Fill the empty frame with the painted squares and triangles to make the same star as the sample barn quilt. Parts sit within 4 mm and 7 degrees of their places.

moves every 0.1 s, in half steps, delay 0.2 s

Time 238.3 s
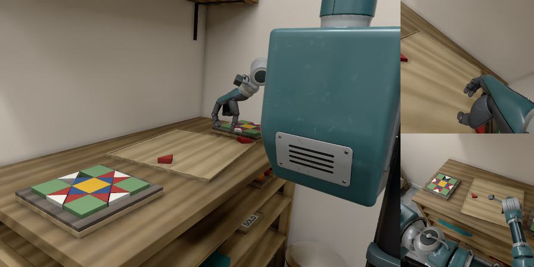C515 R528562506497600501424497565044t515517625i524577625m506576626r491541566l479539560e628511470

R551530555500520500500
R534528536500514498500
R519522519502508498500
R508512504
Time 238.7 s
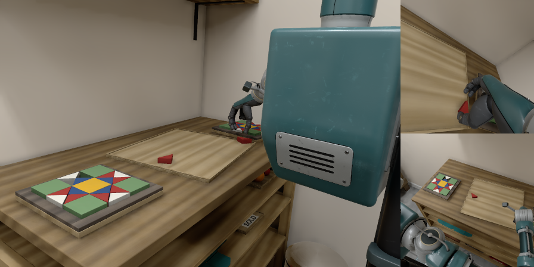C515 R544569523498600502439497579044t515517625i524577625m506576626r491541566l479539560e633510466

R502504498
hold
hold
hold
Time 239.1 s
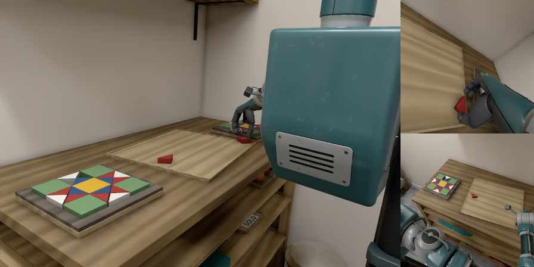C515 R546572525498600503441497581044t515517625i524577625m506576626r491541566l479539560e633511466

hold
hold
R498496498
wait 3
R502506496
R504514496500502502500
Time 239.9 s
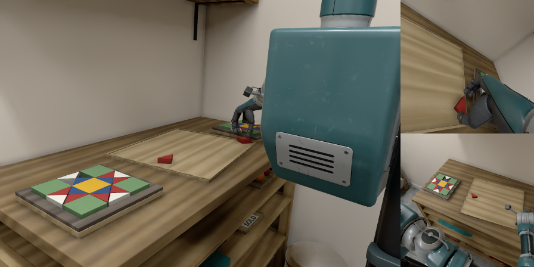C515 R546572525498600503441497581044t515517625i524577625m506576626r491541566l479539560e633511466

R502520498
R500518498500500500500
R500516496
R500510496
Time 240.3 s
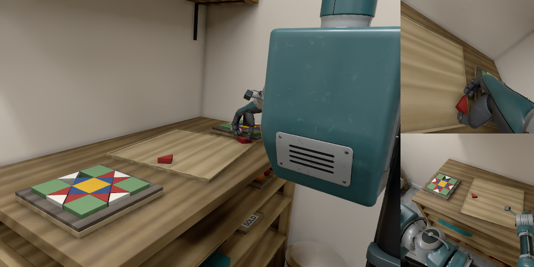C515 R546576525498600502442497581044t515517625i524577625m506576626r491541566l479539560e633511466

R500504498
hold
hold
hold
